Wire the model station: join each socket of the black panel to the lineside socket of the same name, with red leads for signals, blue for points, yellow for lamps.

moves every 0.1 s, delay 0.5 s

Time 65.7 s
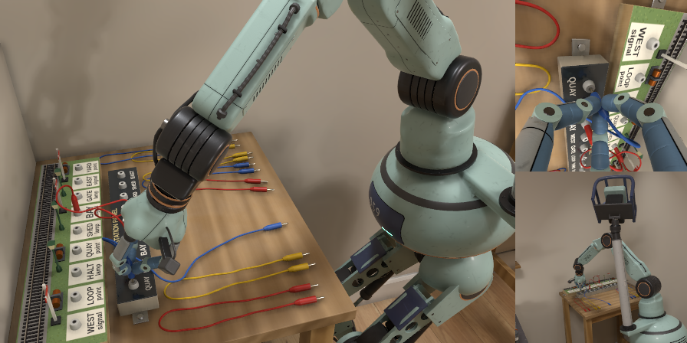C534 R454636384455589506412454513005t500491645i509504646m488505647e535532429

R500505500
hold
hold
R500502500t500506496i486494492m513493492
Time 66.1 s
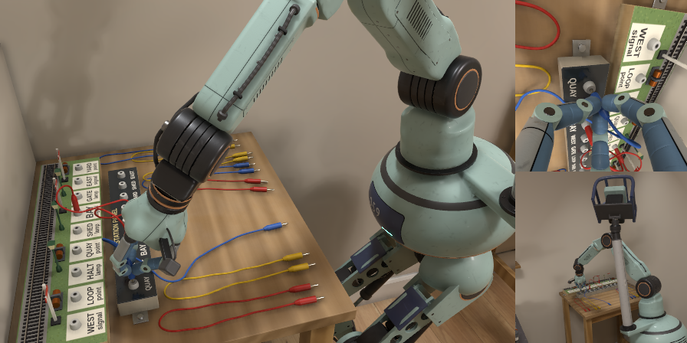C534 R454637384455589505412454513005t500491645i509504646m488506647e535532429

R500500501500500498500t500503499i494497497m506497497
R498497501499500492500t500499500i501500500m500501500
R497495501498500486500t500498500i502501500m498502500
R496493501498500483500t500496500i503502500m497502500
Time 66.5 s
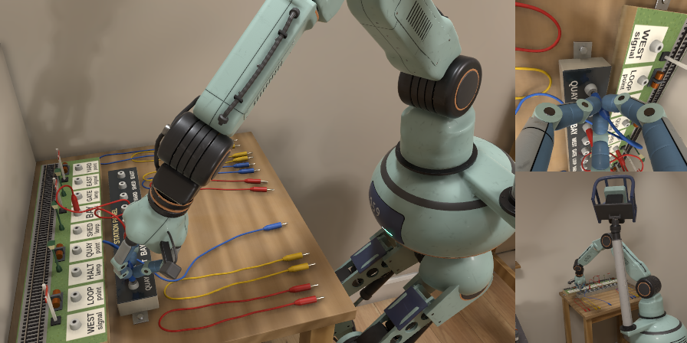C534 R455638384454589505412454513005t500491645i509504646m488506647e535533429

R496492501498500481500m497502500
R497493501497500481500t500498500m499501500
R497494500497499483500t500499500i502502500
R498496500499499489500t500498501i502502500
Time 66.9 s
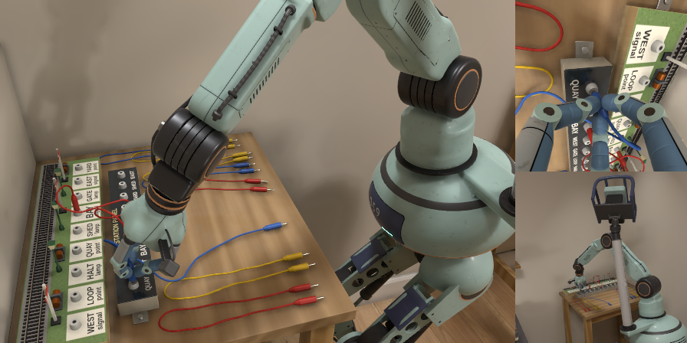C534 R455638384459591505410459514007t500490646i510504647m487506647e534533429

Ri501502500
Rt500498501m501500500
Ri500501500
Rt500505500i495498500m505498500
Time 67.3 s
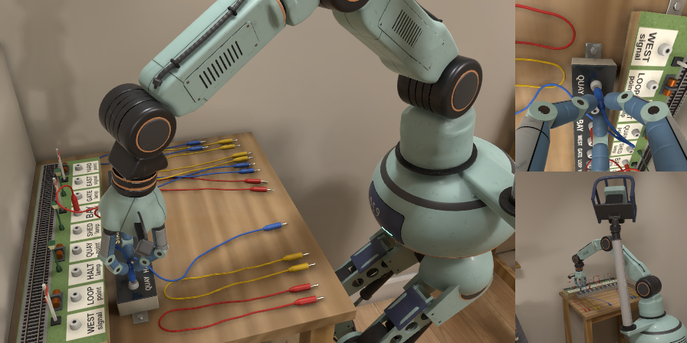C534 R454635384482598503403482514013t500487646i513505647m485508647e527539430

Rt500505500
Rt500505500m505497500
R500501500t500504498i494496497m507496497
Rt500515492i481489487m519489487
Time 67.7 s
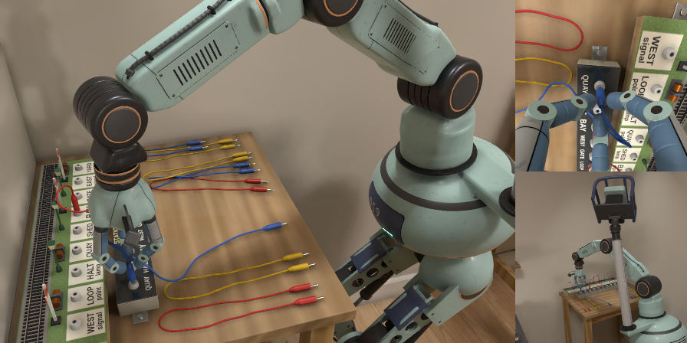C534 R454634384495600501401495514016t500485646i514507647m485508647e524543430

R500503500t500505498i492496496m508496496
R500506500i495497497m505497497
R500508500
R500511500
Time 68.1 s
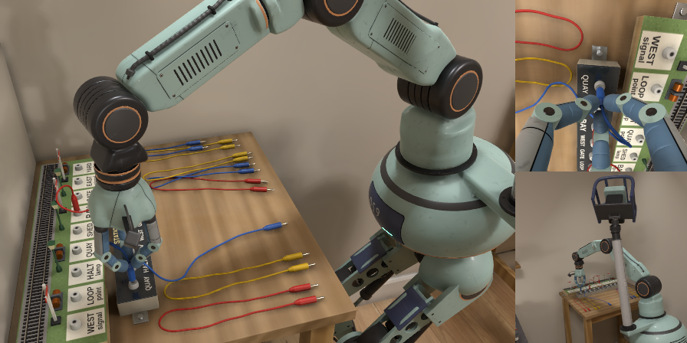C534 R454634384495600501401495514007t500489647i510506647m489506647e524543430

R500513500i494497497m506497497
R500515501t500504498i493496497m507496497
R500515501t500505498i492495496m508495496
R500516501t500506497i491495496m509495496
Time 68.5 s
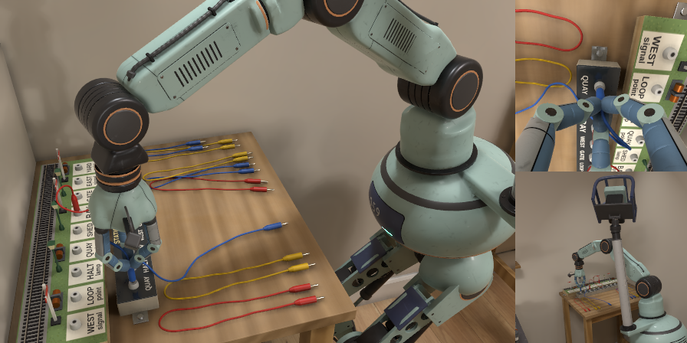C534 R454635384495600501401495514001t500492645i508504645m492504645e524543430

Rt500507497i490494495m510494495
Rt500508496i489494494m511494494
Ri488493494m512493494
Rt500509496i487493493m513493493
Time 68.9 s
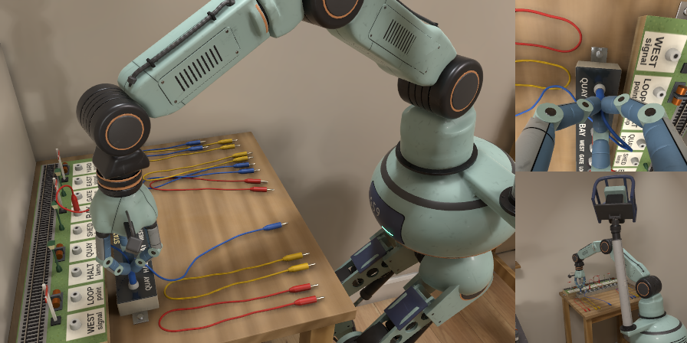C534 R454636384494600501401494514001t500492645i508504645m492504645e524544429

Rt500509495
R500508500t500505497i491495495m509495495
R500501500t500498500i499500500m501500500
R500495501t500493502i505504502m495503502
R500491501t500493502i506504502m494504502
R500492500i506504502m494504502
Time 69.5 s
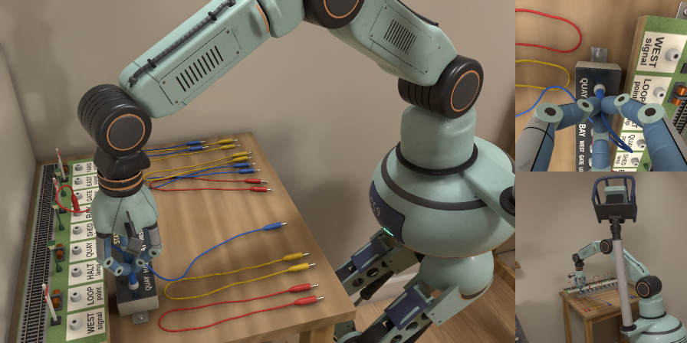C534 R454636384494600500401494514000t500492645i507504644m493504645e524544429

R500497500i503502501m497502501
hold
hold
Rt500482500i501501500m499501500
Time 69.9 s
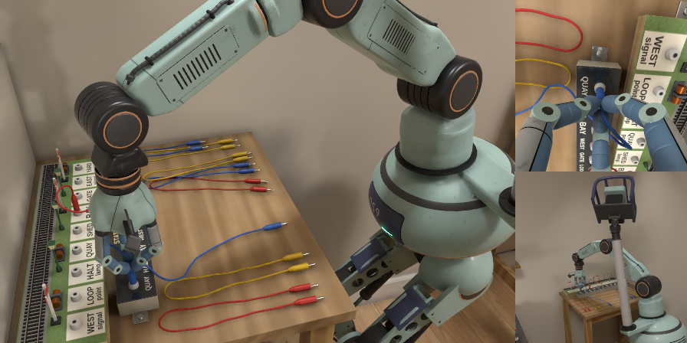C534 R454635384495600501401495514006t500488646i510505646m491505646e524543429

hold
hold
hold
hold
hold
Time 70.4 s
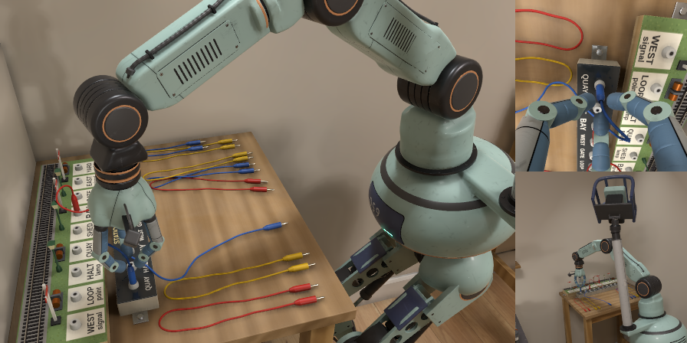C534 R454633384495600501401495514015t500484647i514508647m486508647e524543430

hold
hold
hold
R500485502
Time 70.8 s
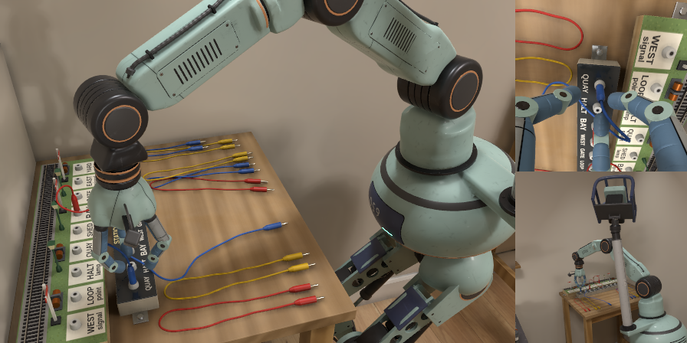C534 R454633384495600501401495514029t500466647i515509647m486509647e524543430

R503472505
R518476515499497500500
R533488524500493499500
R539497529500491498500
R540505530500490497500
R540510530500489497500
R539512530501489498500
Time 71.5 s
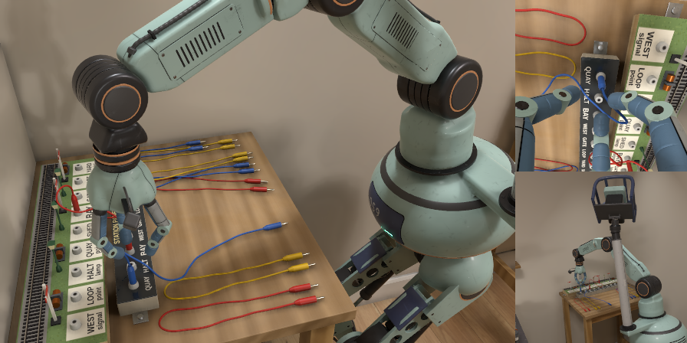C534 R455626386495600501401495513029t500466647i515509647m486509647e526540431

R539514530501489498500
R538515529501489497500
R538515530501489497500
R538515530501489497500
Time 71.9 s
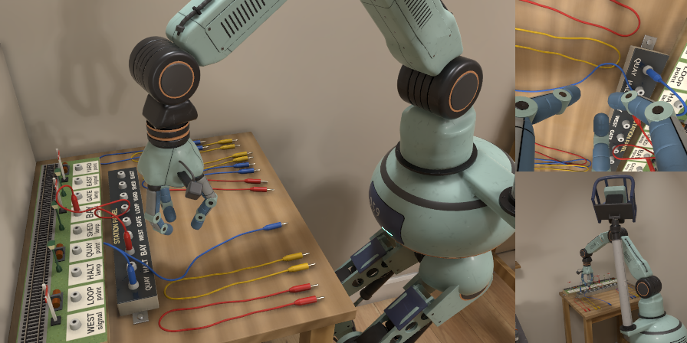C534 R472626399497600500400497499029t500466647i515509647m486509647e537525440

R536514528501490497500
R534514526501490498500
R527511521501492498500
R521508517500494498500
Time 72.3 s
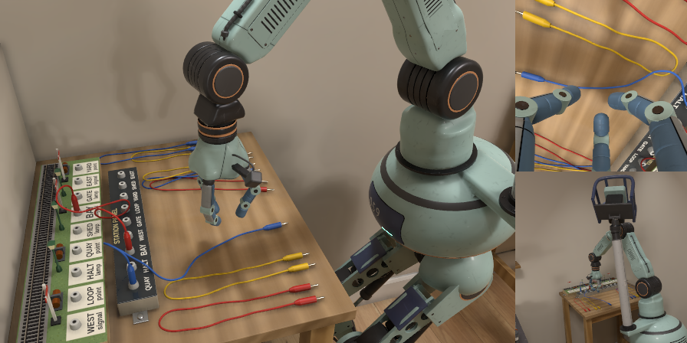C534 R489632412500600500402500482029t500466647i515509647m486509647e546517448

R512505509500497499500
hold
R500500500
hold
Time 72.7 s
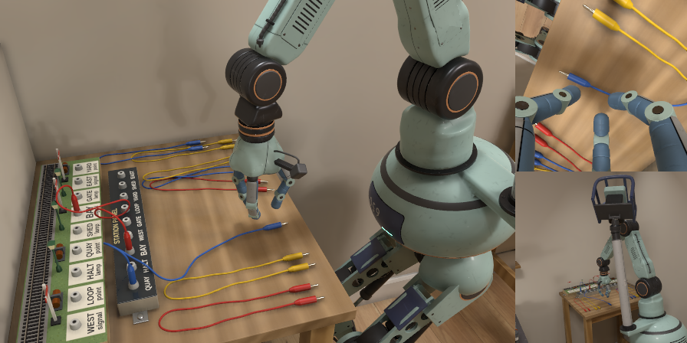C534 R503638423503600501405503468029t500466647i515509647m486509647e553512453

R500501500
R500509501
R501518501
R501519501500501500500
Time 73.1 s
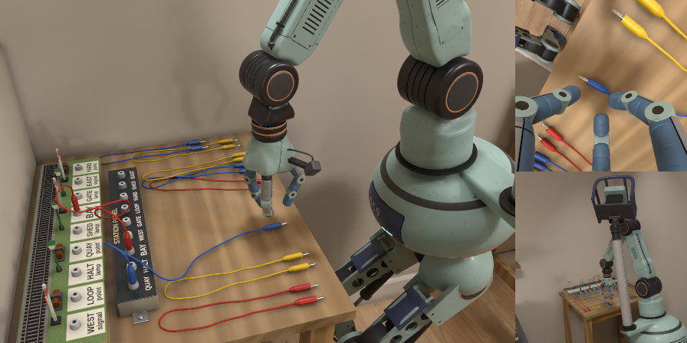C534 R509640428504600501407504463029t500466647i515509647m486509647e555511454

R500517501
R500514501
R500511500
R500508500
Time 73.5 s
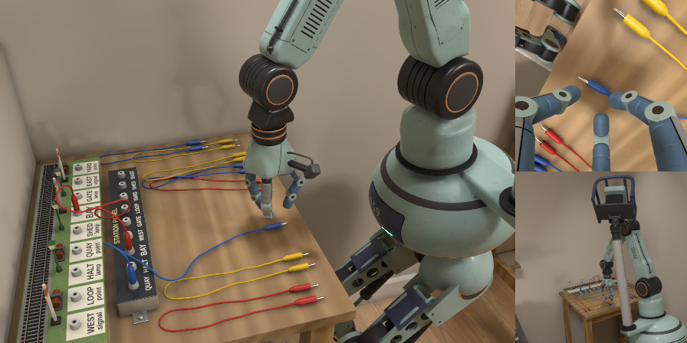C534 R509643428504600501407504463029t500466647i515509647m486509647e554512454

R500506500
R500504500
R500503500
Rt500499500
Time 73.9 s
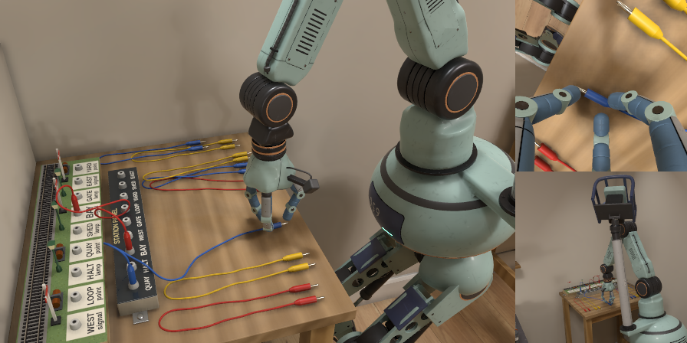C534 R509650428504600501407504464029t500466647i515509647m486509647e548515451

Ri501500500m499500500
hold
hold
Ri499499500m501499500
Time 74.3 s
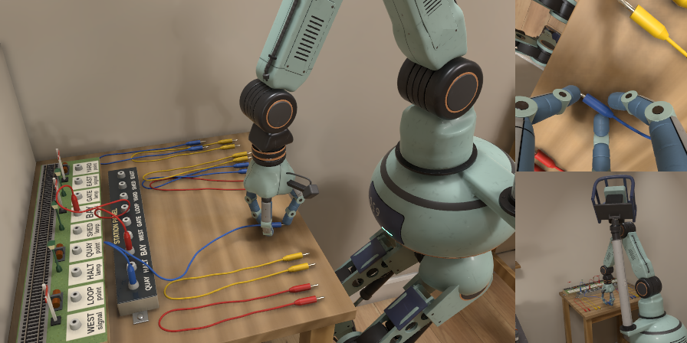C534 R509652428504600501407504464029t500466647i515509647m486509647e546516450

hold
hold
Ri499499500m501499500
Ri499499500
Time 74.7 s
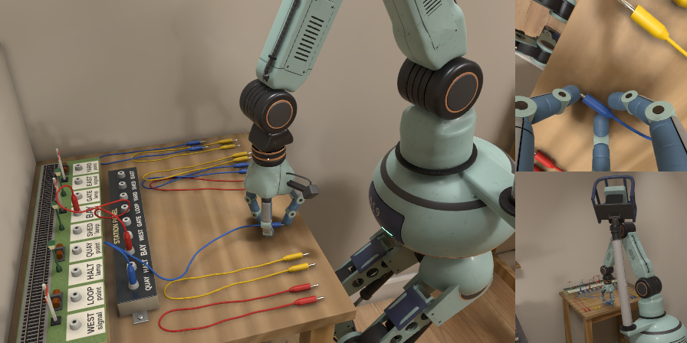C534 R509652428504600501407504464029t500466647i515509647m485509647e546516450

Rm501499500
Ri499499500
hold
hold
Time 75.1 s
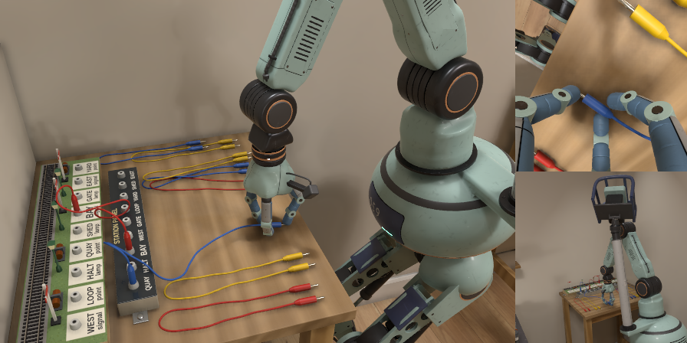C534 R509652428504600501407504464028t500466647i514508647m486508647e546516450

hold
R499500500503500492500i499500500m501500500
R498499499506500485500
R497500499507500482500
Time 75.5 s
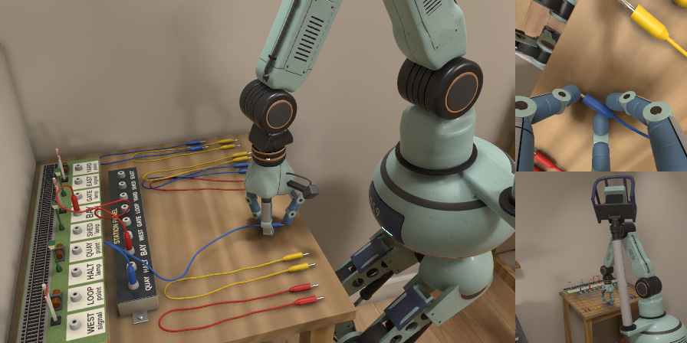C534 R509652428504600501407504464026t500466647i513507647m487507647e546516450

R498500499507500482500
R498500500507500482500
R498501499506500482500
R498501499506500481500
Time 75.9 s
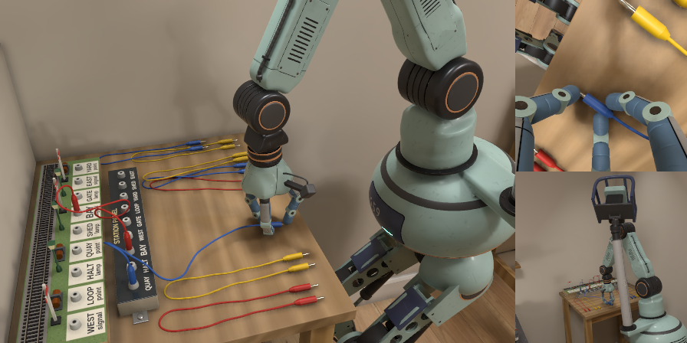C534 R509652428512599505408513464026t500466647i513507647m487507647e545517449

R498501499507500481500
R498501499507500482500
R499501500507500483500
R499501500504500490500
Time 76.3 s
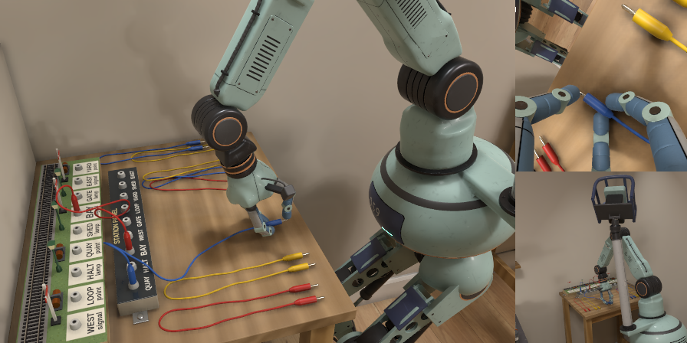C534 R509652428538591515415541467026t500466647i512507647m487507647e534525445

hold
hold
R501500500500500500500
hold
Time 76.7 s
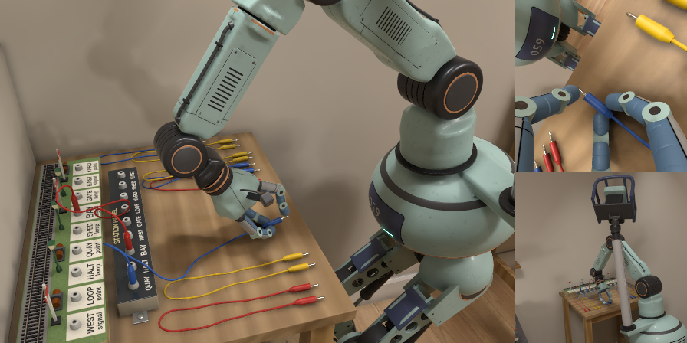C534 R509651428561575524430566473026t500466647i512507647m487507647e523538440

hold
Rt500506500i496498500m504497500
hold
Rt500506500i499500500m501500500
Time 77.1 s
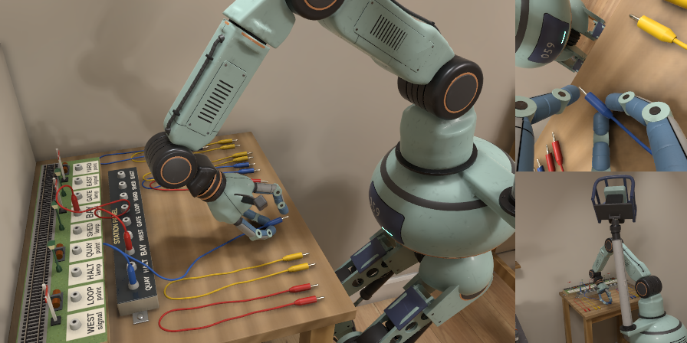C534 R509651428566571525434570474026t500466647i512507647m487507647e520543439

Rt500506500m500501499
Rt500506500
Rt500506500
Rt500506500
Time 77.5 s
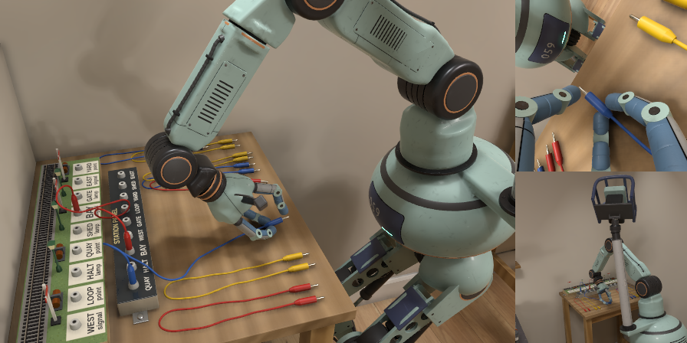C534 R509651428566571525434570474023t500468647i512507647m488506647e520543439

Rt500506500
Rt500506500
Rt500506500
Rt500506500
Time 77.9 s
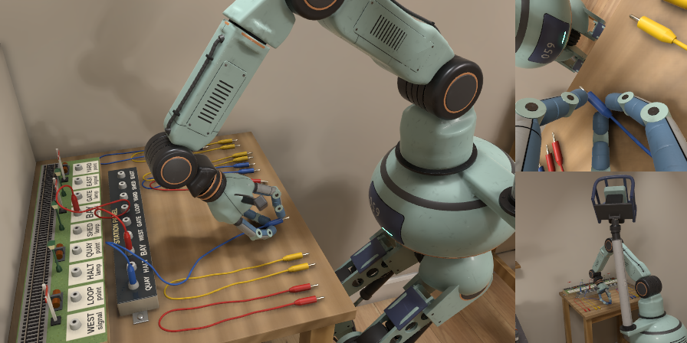C534 R509651428566571525434570474019t500476647i512507647m487507647e520543439

Rt500506500
Rt500502499i497498498m503499499
Rt500504497i491495495m508496496
Rt500507495i487492492m513493493
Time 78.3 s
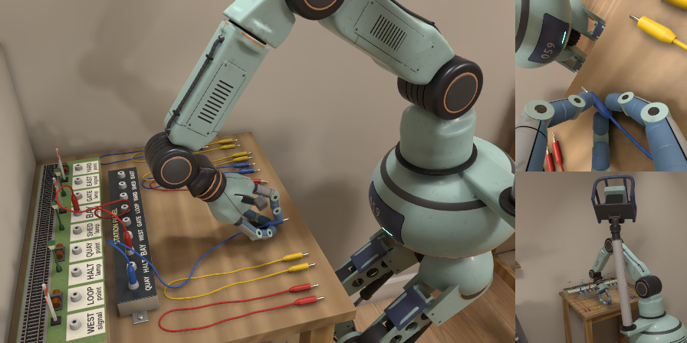C534 R509651428566571525434570474015t500482647i512507647m487507647e520543439

Rt500509495i486492492m514492492
R500500501499500502500t500508496
R501499501498500505500i487494493m513494493
R502498501497500509500
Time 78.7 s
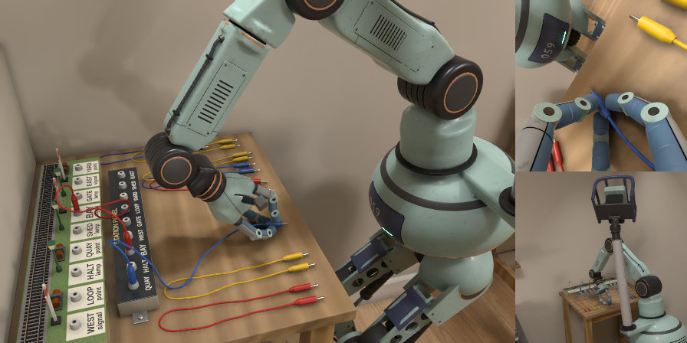C534 R509651428566571525434570474010t500488647i511507647m488507647e520543439

R503497501496500511500
R503496501495500513500
R503495501495500514500
R505494501494500515500
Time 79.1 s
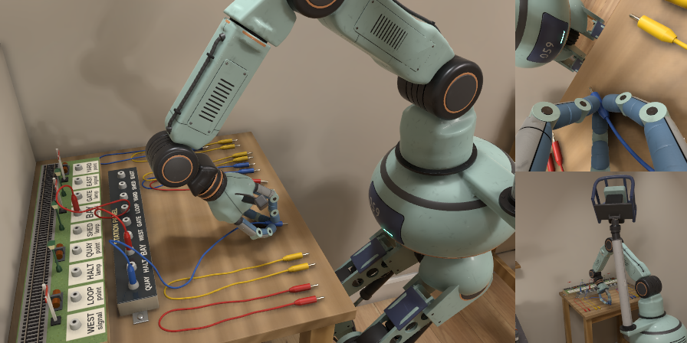C534 R509651428564573525432569474006t500489645i510505646m489505646e520542439

R506492502494500516500
R505490502494500516500
R505488502494500516500
R504486501494500517500
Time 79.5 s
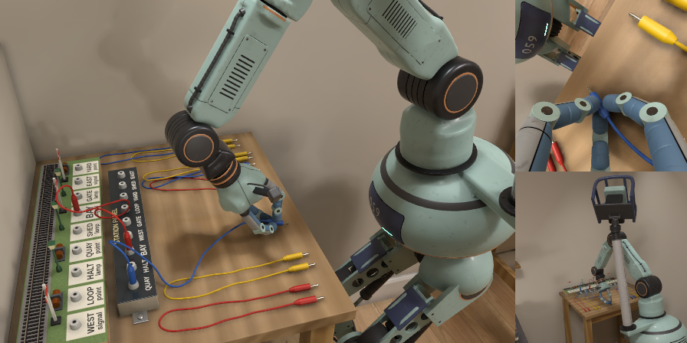C534 R510650428551584519422554470006t500490645i510505646m489505646e527533442

R504485501494500517500
R502489501495500513500
R501495500
hold
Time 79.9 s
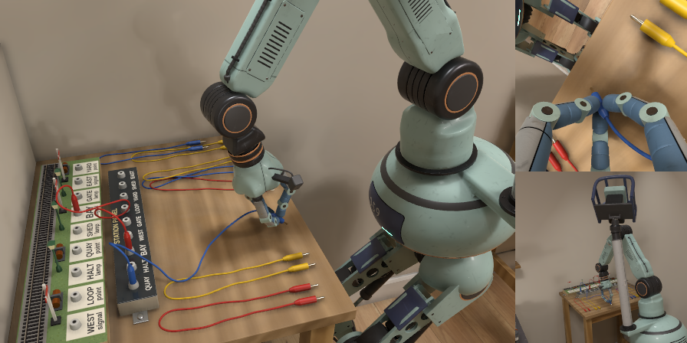C534 R511647429529595511411531466006t500490645i510505646m489505646e539521447

R499500500t500506497i486494492m514495492
hold
R500499500
R490495497499500502500
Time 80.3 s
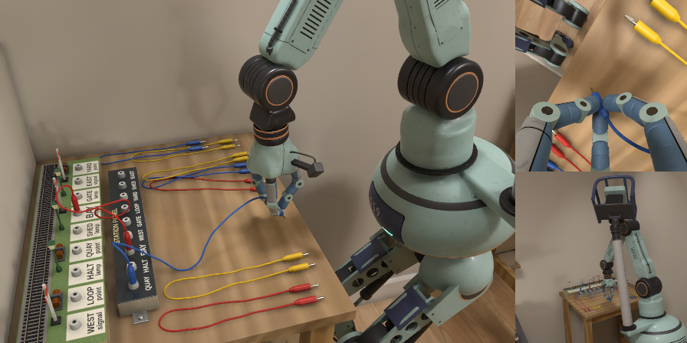C534 R512642429509600503407509464006t500490645i510505646m489505646e553512454

R477488494498500505500
R467483491498500507500
R461480489497500508500
R458478488497500508500
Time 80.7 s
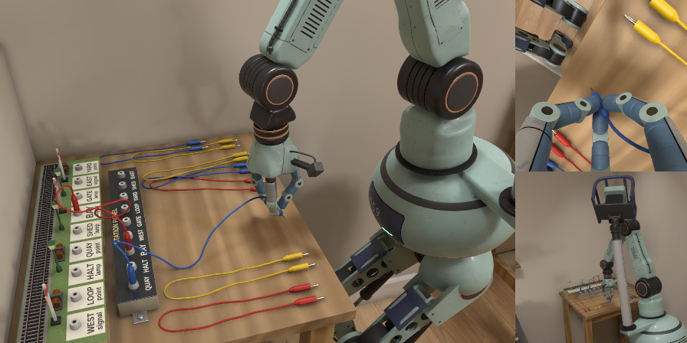C534 R512642429508600503407509464006t500490645i510505646m489505646e554511454

R457477488497499509500
R459478488497499509500
R459479488497500509500
R457481488497500509500
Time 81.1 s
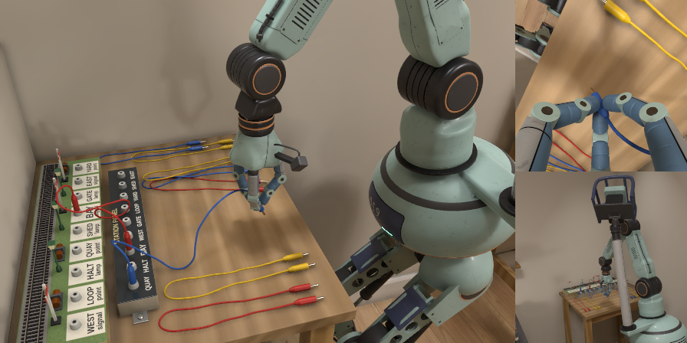C534 R501636426501600500407501464006t500490645i510505646m489505646e554511454

R455483488496500509500
R455487488496500509500
R454490487497500509500
R454495486497500509500
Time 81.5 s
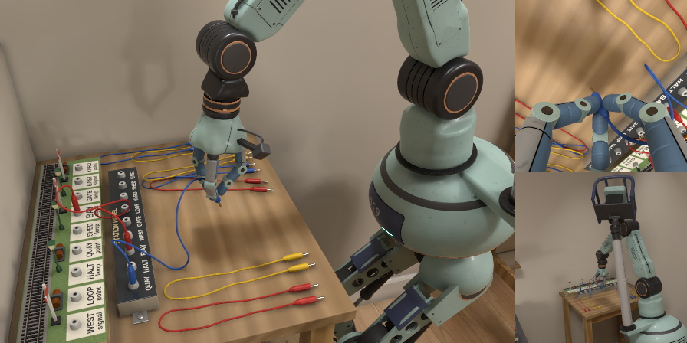C534 R482626420488599495408487464006t500490645i510505646m489505646e552512454

R454498487496499509500
R454500487496499509500
R454502487497500509500
R455508487498500507500
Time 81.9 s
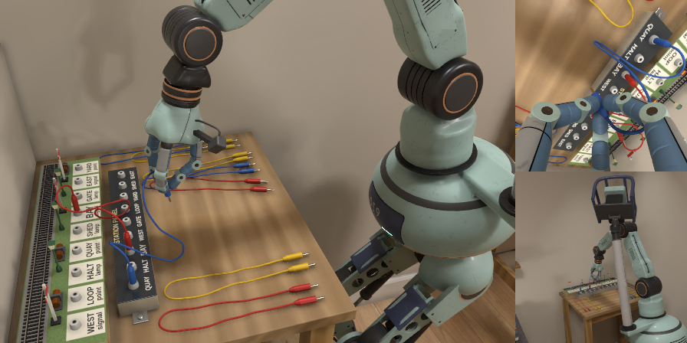C534 R462619414476596490410474465006t500490645i510505646m489505646e547515452

R458515488
R472522492t500507496i486493492m513494493
R487527496
R497525498
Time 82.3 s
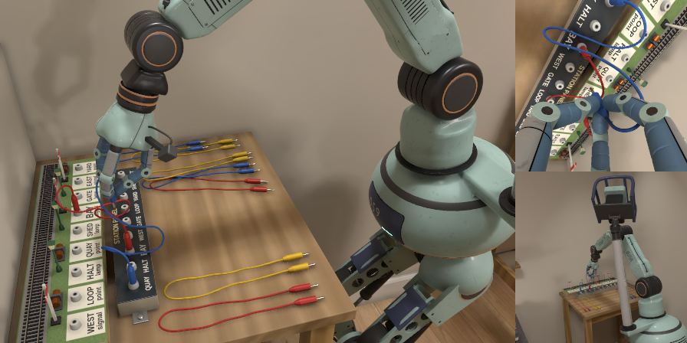C534 R441618408464592485414461466006t500490645i510505646m489505646e537522449

R500520500
R500512500
hold
hold
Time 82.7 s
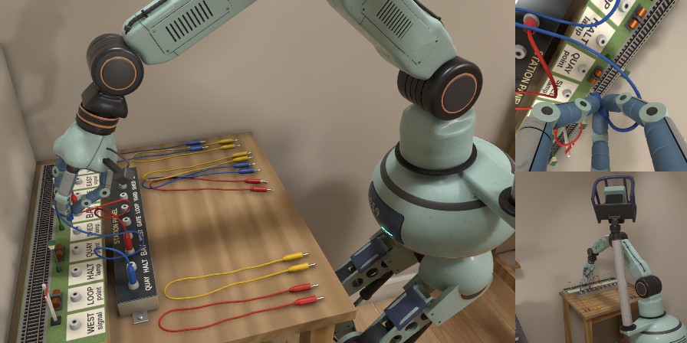C534 R426626404461590484416457466006t500490645i510505646m489505646e525534444

hold
R502503500
R503506500499500499500
R502506500
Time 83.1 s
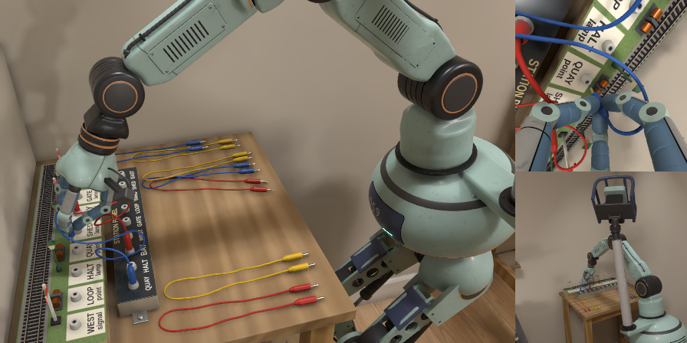C534 R425633403460590484416457466006t500490645i510504646m489505646e522538443

R500505501
hold
R499502500
R499502500
R499502501
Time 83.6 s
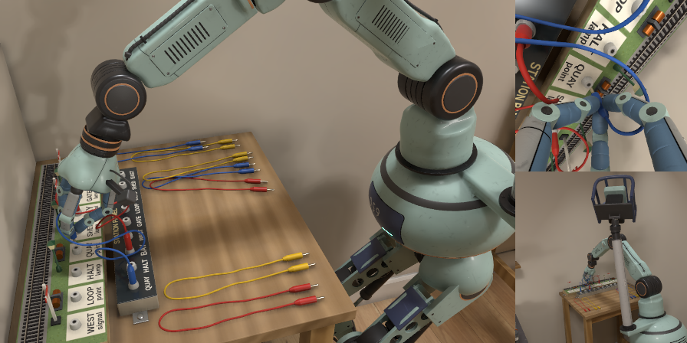C534 R426634403460590483416457466006t500490645i510504646m489505646e522538443

R499502501
R500502500
hold
hold
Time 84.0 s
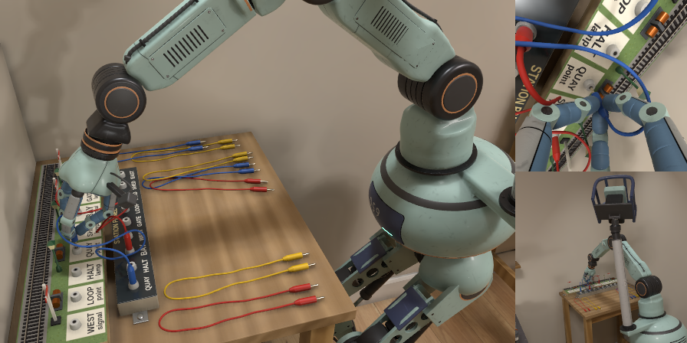C534 R426635403461590483416457467006t500490645i510504646m489505646e521538443

hold
R500503500
R500505500
R501506500
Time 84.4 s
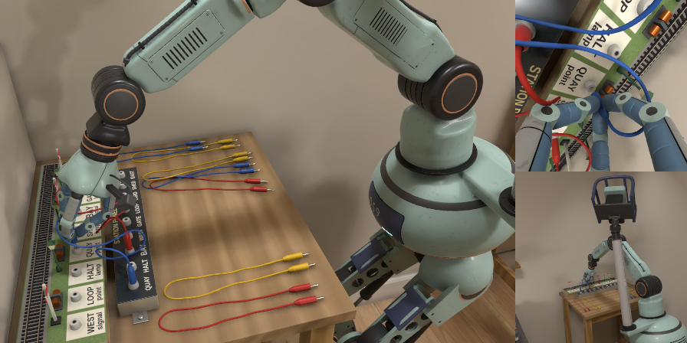C534 R425636404461590483416457467006t500490645i510504646m489505646e521539443

R501507500
hold
hold
hold
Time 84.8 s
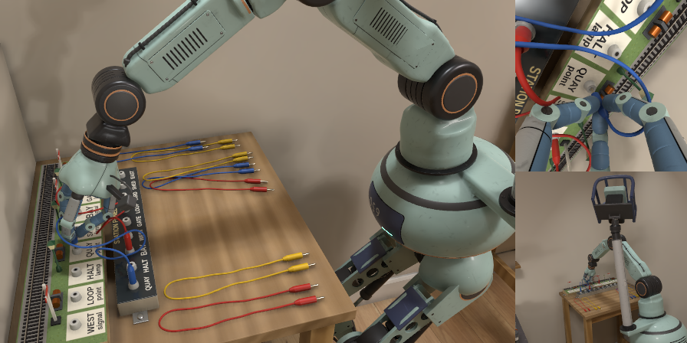C534 R426637403461590483416457467006t500490645i510505646m489505646e521539443

R500501500i487493493
R499500500501500499500t500504498i491496495m509496495
R498497500503498494500t500498501i498500499m502500499
R498495499506495488500t500494502i503503501m497503501
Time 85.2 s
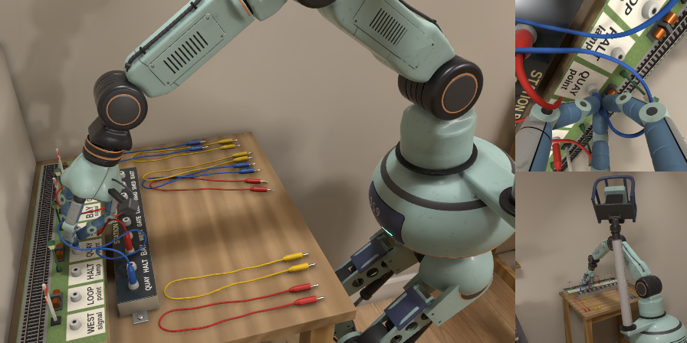C534 R426638403461590483416457467006t500490645i510505646m489505646e521540443

R497493499508494485500t500494502i504504501m497504501
R497492499508494484500t500494501i504504500m497504500
R497493499508494484500t500498500i502502500m498502500
R498494499507494486500m499500500
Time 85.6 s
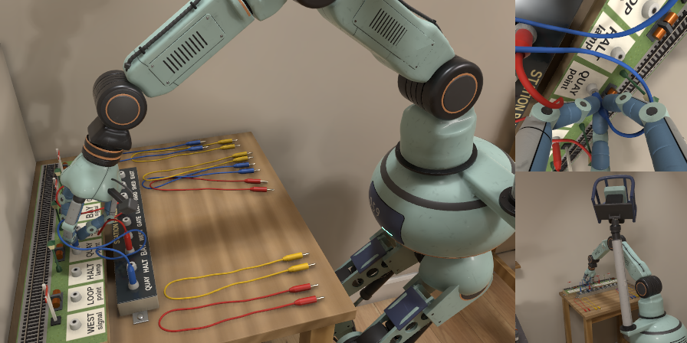C534 R426638404461590483416457467006t500490645i510505646m489505646e520540443

R500497499504497491500
hold
hold
hold
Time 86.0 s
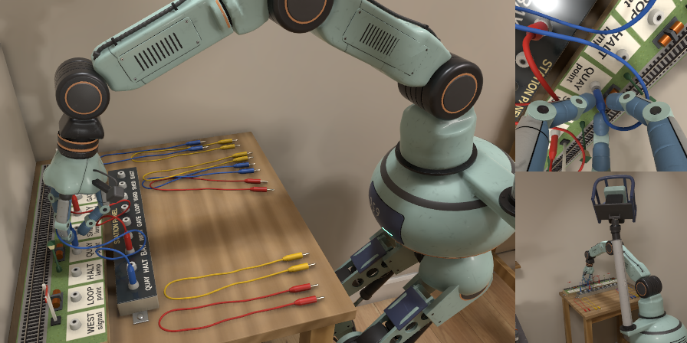C534 R425636403479597490413476457014t500484647i513507647m487508647e514550440

hold
hold
R499499500t500504500i496497500m504498500
hold
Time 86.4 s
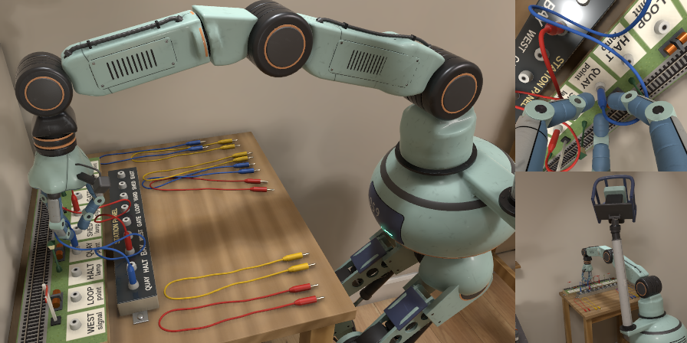C534 R425634403496600497413495451018t500483646i514509647m485508647e508565437

R500499500t500504500i496497500m504497500
R500500500t500504500i496498500m504497500
R500503500t500505498i493496497m507496497
R500506500t500517490i478487484m522488484
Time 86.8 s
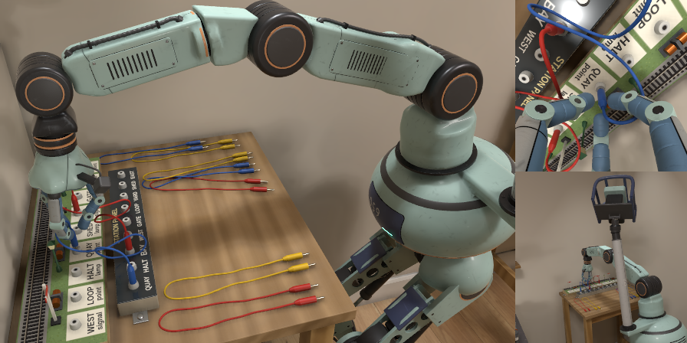C534 R425634403496600497413495451018t500483646i514509647m485508647e508565437

R500508500t500506497i492495495m509496495
R500510500t500514492i480490486m520490486
R500511500t500522485i470484474m530484474
R500514500t500527480i465481466m535481466
